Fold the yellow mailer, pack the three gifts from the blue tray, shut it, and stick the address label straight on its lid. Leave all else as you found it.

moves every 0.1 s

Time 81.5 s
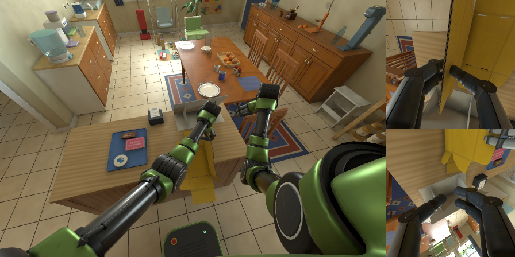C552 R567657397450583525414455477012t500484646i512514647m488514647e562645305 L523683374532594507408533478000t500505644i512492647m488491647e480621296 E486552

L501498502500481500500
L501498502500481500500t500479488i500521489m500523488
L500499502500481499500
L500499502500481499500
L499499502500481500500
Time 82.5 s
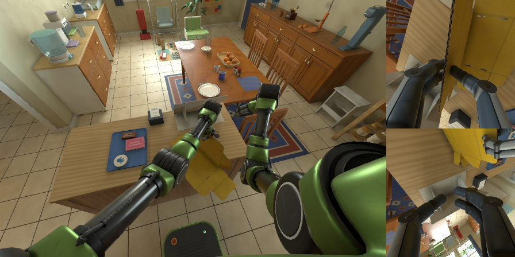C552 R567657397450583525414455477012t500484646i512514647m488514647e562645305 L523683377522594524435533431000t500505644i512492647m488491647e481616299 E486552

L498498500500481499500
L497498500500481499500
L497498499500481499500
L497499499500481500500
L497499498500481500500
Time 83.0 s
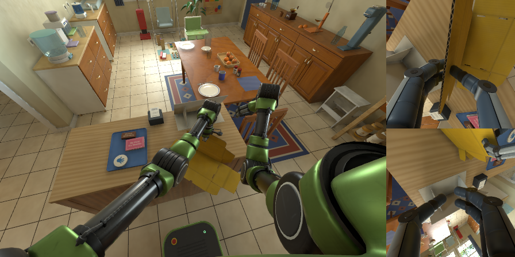C552 R567657397450583525414455477012t500484646i512514647m488514647e562645305 L522683378515594530458533416000t500505644i512492647m488491647e481616299 E486552

L497499499500481500500
L496499499501481499500
L496499500501481499500
L495499500500481500500t500480489i500521488m500523487
L495499500500481500500
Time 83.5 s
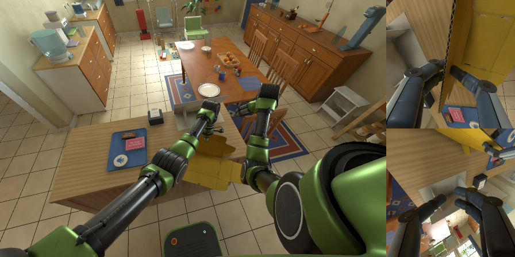C552 R567657397450583525414455477012t500484646i512514647m488514647e562645306 L521683379506594533483533407000t500505644i512492646m488491647e481616299 E486552

L495499499500481500500
L495499499500481500500
L496500499500481499500
L495501499501481499500
L495502498501481500500
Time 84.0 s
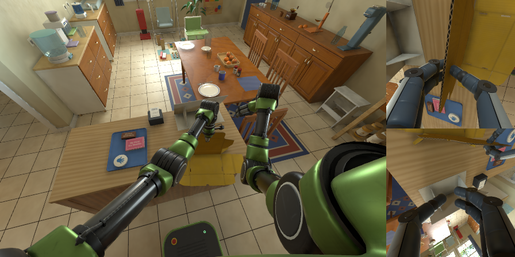C552 R567657397450583525414455477012t500484646i512514647m488514647e562645305 L519683379496594533511533406000t500505644i512493646m488491647e480617299 E486552

L495502498500482500500
L496501498500487500500
hold
R499499499
hold
hold
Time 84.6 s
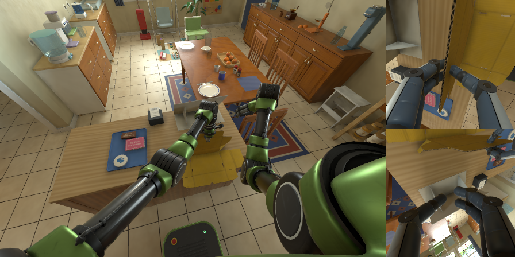C552 R567657397450583525414455477012t500484646i512514647m488514647e562645306 L518684379491594532524533409000t500505644i512492646m488491646e479617299 E486552

L496498504502498500500
L494497509504496501500
L493498513506495501500
L493500513506495501500
L495500509
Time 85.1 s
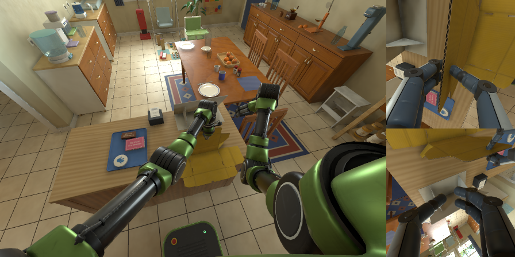C552 R567657397450583525414455477012t500484646i512514647m488514647e562645306 L516684384488592537529539412000t500505644i512492646m488491646e479616300 E486552

hold
Lt500481490m500524486
hold
L499500498
hold
L499500499
L498498502
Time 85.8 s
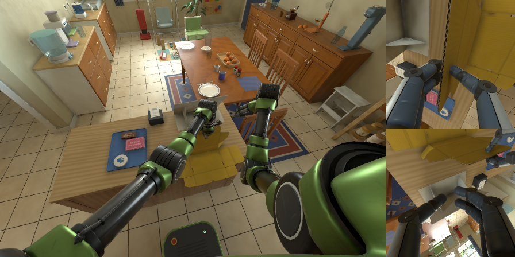C552 R567657397450583525414455477012t500484646i512514647m488514647e562645306 L515684385488592538529540413000t500505644i512492646m488491646e479615301 E486552

L497497506
L497498508
L497500508
L497500504
hold
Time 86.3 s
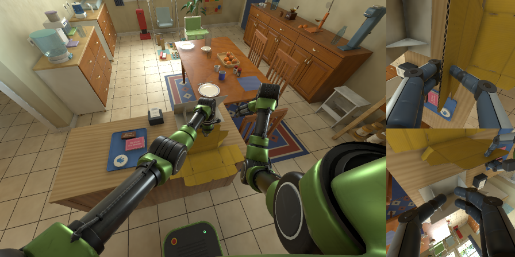C552 R567657397450583525414455477012t500484646i512514647m488514647e562645305 L515684389488592538529540413000t500505644i512492646m488491646e480607305 E486552

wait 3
Lt500486494i500517492m500519490
Lt500495498i500506498m500507497
Lt500501500i500499500m500499500
Lt500502500i500498500m500498500
Lt500503500i500498499m500498499
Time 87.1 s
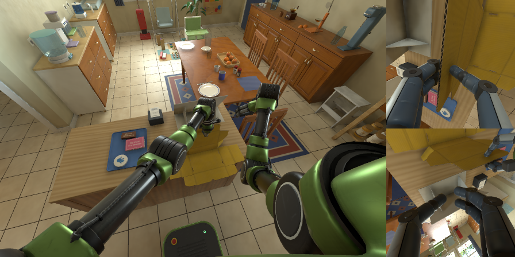C552 R567657397450583525414455477012t500484646i512514647m488514647e562645306 L515684389488592538529540413001t500507644i512489647m488488647e480607306 E486552

Lt500505500i500497499m500497499
Lt500515500i500488499m500489499
Lt500522501i500481500m500481500
Lt500521501i500481500m500482500
hold
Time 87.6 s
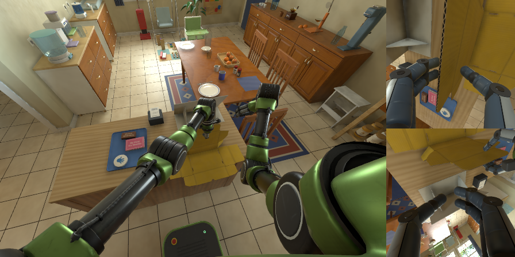C552 R567657397450583525414455477012t500484646i512514647m488514647e562645305 L514684389488592538529540413039t500528645i512473646m488472646e480607305 E486552

Lm500495500
Li500498500
hold
hold
L499497496
L500487491
